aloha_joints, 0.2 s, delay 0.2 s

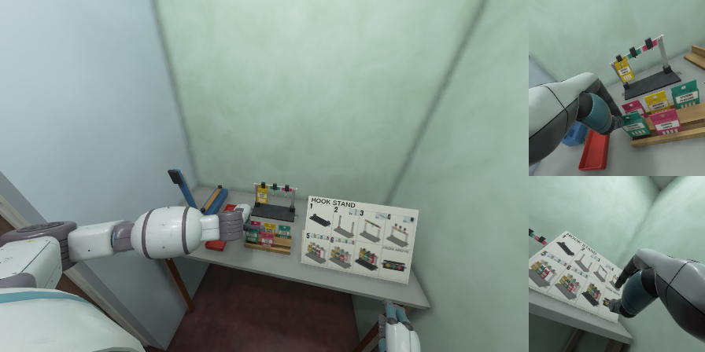R joints -23 19 -9 128 -90 -20 98, 471 -204 123, 86 -1 -51, 51 -1 86, 15, tips 21 33 153, 23 83 154, 8 54 93. L joints 43 64 -58 125 10 -78 89, 598 324 136, 24 5 -97, -88 -41 -24, 0, tips 21 -47 153, 25 -64 155, 9 -54 87. Torso joints 561. Base. Head 23 32. Camera 121 35 743, 78 33 -53, 39 -92 0
[0.750, 1.119, -1.016, 2.187, 0.170, -1.359, 1.552, 0.00, 0.021, -0.047, 0.153, 0.025, -0.064, 0.155, 0.009, -0.054, 0.087, -0.407, 0.325, -0.165, 2.242, -1.564, -0.342, 1.716, 0.13, 0.021, 0.033, 0.153, 0.023, 0.083, 0.154, 0.008, 0.054, 0.093, 0.561, 0.000, 0.000, 0.000, 0.402, 0.558]

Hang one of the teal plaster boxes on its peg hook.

[0.852, 1.125, -0.965, 2.226, 0.291, -1.436, 1.477, 0.00, 0.023, -0.066, 0.147, 0.028, -0.047, 0.148, 0.009, -0.054, 0.080, -0.408, 0.325, -0.166, 2.237, -1.564, -0.342, 1.717, 0.13, 0.021, 0.033, 0.153, 0.022, 0.084, 0.154, 0.008, 0.054, 0.092, 0.562, 0.000, 0.000, 0.000, 0.402, 0.558]
